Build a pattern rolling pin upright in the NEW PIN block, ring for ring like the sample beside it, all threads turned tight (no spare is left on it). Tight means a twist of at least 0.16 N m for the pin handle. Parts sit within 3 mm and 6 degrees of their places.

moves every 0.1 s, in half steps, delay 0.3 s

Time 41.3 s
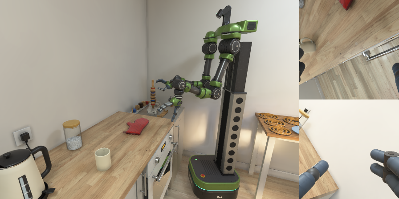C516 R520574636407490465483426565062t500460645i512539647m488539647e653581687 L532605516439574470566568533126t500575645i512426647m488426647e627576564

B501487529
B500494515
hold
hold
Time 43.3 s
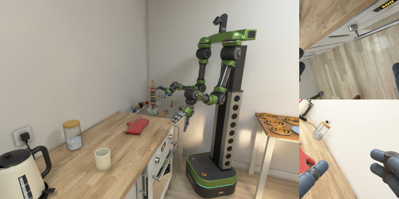C516 R520589622414490450473426562062t500460645i512539647m488539647e642594694 L552621504445574460559568544126t500575645i512426647m488426647e639589568

R500552502e498554498 L502552502e498554498
R500554502e498554498 L502554502e498554500
R502552502e498554500 L502552502e498554498
R502552502e498554500 L500552502e498554498
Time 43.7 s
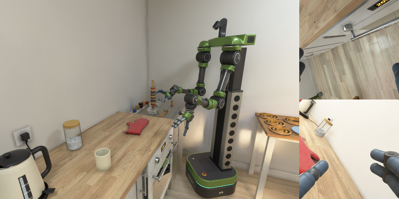C516 R520598622414490450473426562062t500460645i512539647m488539647e642603694 L552630504445574460559568544126t500575645i512426647m488426647e639598568

R502546502e498554498 L500546502e498554498
R502536502e496550499 L500534502e495548497
hold
L502506502
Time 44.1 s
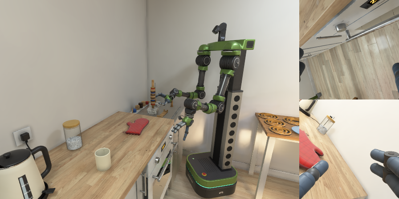C516 R520606622414490450473426562062t500460645i512539647m488539647e642612694 L552638504445574460559568544126t500575645i512426647m488426647e639607568

hold
hold
hold
hold
